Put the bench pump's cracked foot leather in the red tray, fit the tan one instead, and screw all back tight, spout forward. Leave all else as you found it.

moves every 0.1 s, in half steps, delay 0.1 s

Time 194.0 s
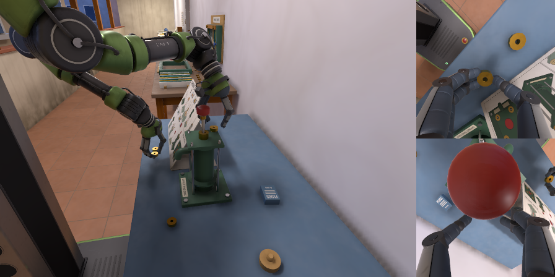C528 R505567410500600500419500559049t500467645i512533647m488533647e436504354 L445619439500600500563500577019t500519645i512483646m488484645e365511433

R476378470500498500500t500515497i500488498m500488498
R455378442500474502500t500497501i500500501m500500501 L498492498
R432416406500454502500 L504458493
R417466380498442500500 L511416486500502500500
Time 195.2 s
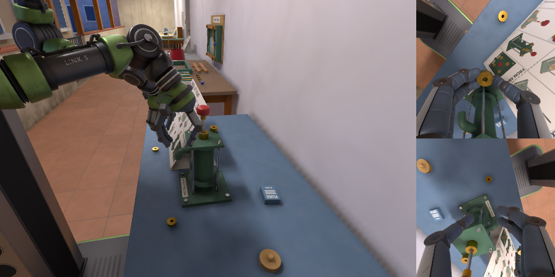C528 R480569371500600499400500509041t500470645i512528647m488528647e400513314 L460583426501600500567499575018t500519644i512483645m488484645e367511436

R470662440502466498500 L598394420500504500500
R477664454502470498500 L598406420500506500500
R482650468502476498500 L584438430
R489626483500484498500 L564474446500500500500
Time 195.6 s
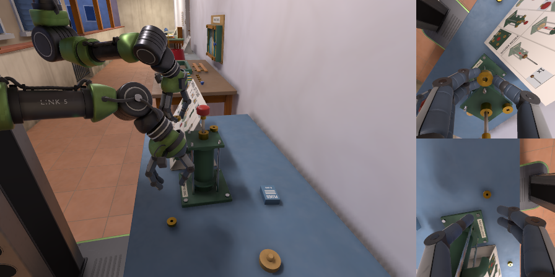C528 R475595360499600500401499489041t500470645i512528647m488528647e392511310 L476565414501600501568499573018t500519644i512483645m488484645e384514432

R493584492 L540502467498472500500
L517516485498442500500
L505522495498418500500
L498524500500408500500
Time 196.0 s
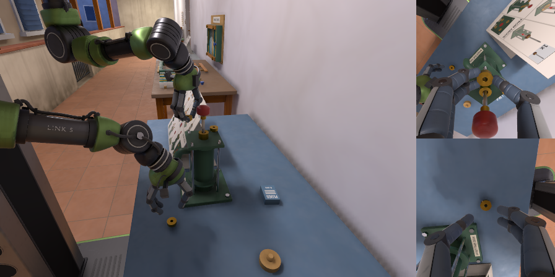C528 R474611358500600500402500482041t500470645i512528647m488528647e395512313 L485563407500600500560500580018t500519644i512483645m488484645e395513427

L498524500500404500500
L498522502502408500500
L498516502502432500500
hold
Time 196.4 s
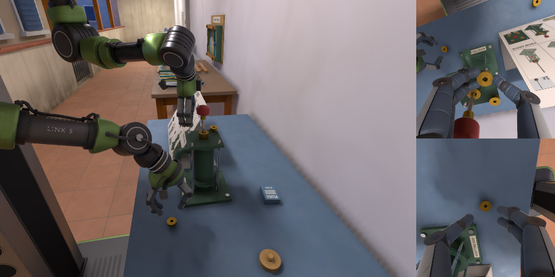C528 R474612358500600500402500482041t500470645i512528647m488528647e395512313 L485568407500600500506500600018t500519644i512483645m488484645e405512423

hold
L498498502
hold
hold
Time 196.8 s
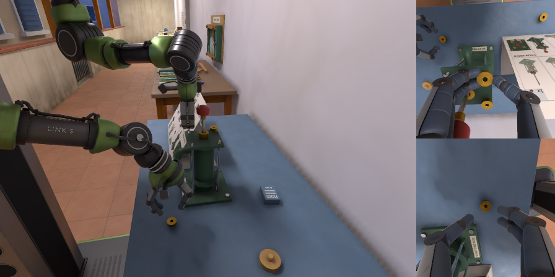C528 R474612358500600500402500482041t500470645i512528647m488528647e395512313 L485569407500600500495500600018t500519644i512483645m488484645e406512423

hold
hold
hold
R500500502 L498500502
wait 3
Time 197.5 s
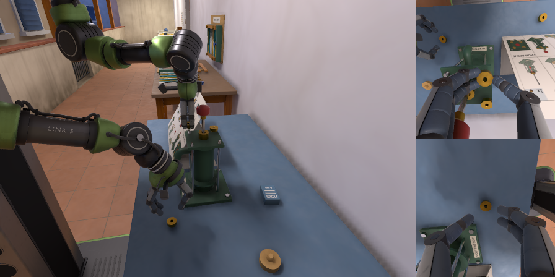C528 R474612358500600500402500482041t500470645i512528647m488528647e396512313 L485569407500600500495500600018t500519644i512483645m488484645e406512423

R500528500 L498506502
R502556498 L498514500
R502576498 L498520500
R502574498 L500520500500506500500
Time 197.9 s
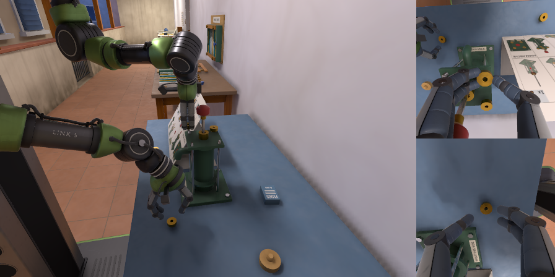C528 R475617358500600500402500482041t500470645i512528647m488528647e397513314 L484570407500600500495500600018t500519644i512483645m488484645e406512423

R500552500 L500516500500542500500
L498508500498582500500
L498502502498614500500
L498500502500630498500
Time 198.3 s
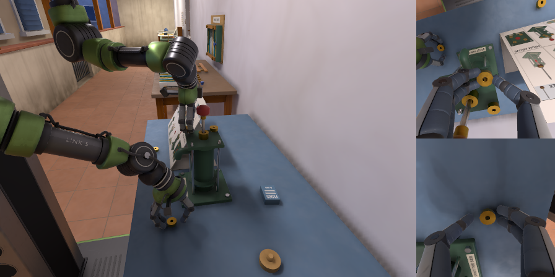C528 R475626358500600500402500482041t500470645i512528647m488528647e403514318 L485573407499600499530501595018t500519644i512483645m488484645e401513425

L498500500500636498500
L498500500500636498500
L498500500500636498500
L498500500501630496500
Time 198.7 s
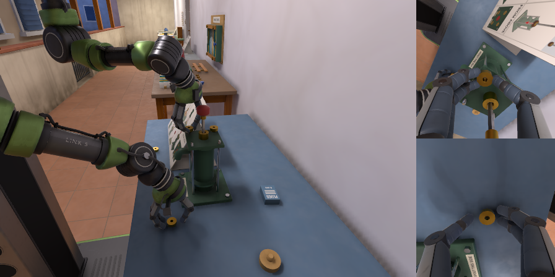C528 R475626358500600500402500482041t500470645i512528647m488528647e403514318 L485573407499600500582501557018t500519644i512483645m488484645e393514428

R498500500 L500500502501594496500
L500500502499554496500
hold
hold
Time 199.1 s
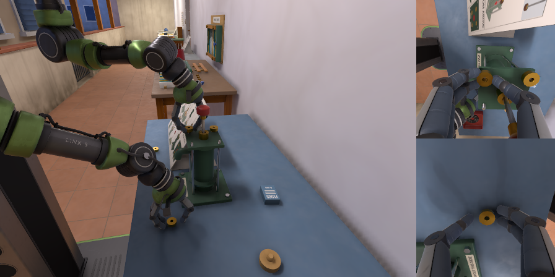C528 R475626358500600500402500482041t500470645i512528647m488528647e403514318 L485573407500600500599500512018t500518644i512483645m488484645e386514431

L500500502
hold
Rt500504500i500495500m500495500 Lt500478490i500519492m500517493
Rt500511500i500488500m500488500 L500498502t500492497i500507498m500506498
Rt500511500 L500492502t500501500i500499500m500499500
